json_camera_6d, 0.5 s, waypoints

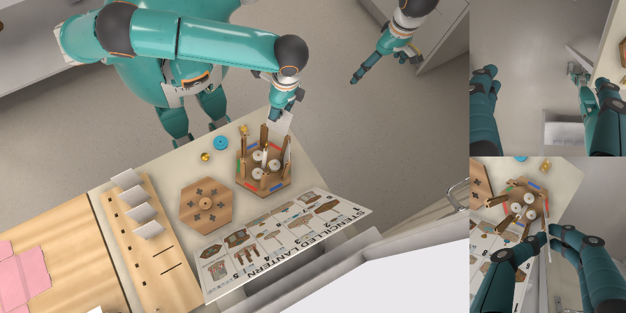R 115 -115 847, 7 30 95, 53 -82 22, 0, tips 0 -8 145, 12 7 146, -12 8 147. L 385 -238 916, 3 36 93, -88 45 -14, 126, tips 0 75 145, 12 -74 147, -12 -74 147. Base. Camera 1885, -3 -36 -93
{"right": {"position": [0.115, -0.115, 0.847], "rotation": [-0.847, -0.486, 0.215, 0.528, -0.819, 0.225], "gripper": 0.000, "thumb": [0.000, -0.008, 0.145], "index": [0.012, 0.007, 0.146], "middle": [-0.012, 0.008, 0.147]}, "left": {"position": [0.385, -0.238, 0.916], "rotation": [0.472, 0.817, -0.330, -0.881, 0.451, -0.144], "gripper": 0.126, "thumb": [0.000, 0.075, 0.145], "index": [0.012, -0.074, 0.147], "middle": [-0.012, -0.074, 0.147]}, "base": [0.000, 0.000, 0.000]}

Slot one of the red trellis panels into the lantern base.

{"right": {"position": [0.117, -0.090, 0.910], "rotation": [-0.847, -0.486, 0.215, 0.527, -0.820, 0.224], "gripper": 0.000, "thumb": [0.000, 0.000, 0.142], "index": [0.012, 0.000, 0.143], "middle": [-0.012, 0.002, 0.144]}, "left": {"position": [0.385, -0.238, 0.916], "rotation": [0.473, 0.817, -0.330, -0.881, 0.451, -0.144], "gripper": 0.126, "thumb": [0.000, 0.075, 0.145], "index": [0.012, -0.074, 0.147], "middle": [-0.012, -0.074, 0.147]}, "base": [0.000, 0.000, 0.000]}
